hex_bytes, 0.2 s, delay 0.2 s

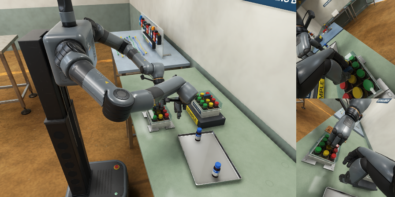R 155 662 848, -1 100 0, 2 0 100, 34, tips 17 22 124, 26 72 125, 6 72 125, -13 40 66. L 52 692 947, -1 100 -2, -22 1 97, 8, tips 17 -33 123, 24 -57 124, 6 -57 124, -13 -42 57. Base. Camera 797, 0 56 83, 100 1 0

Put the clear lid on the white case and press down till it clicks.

800800800800800800A69800800800800800800800800800800800800805805775800800800FFF8008008008008008008008008008008008008008007FD
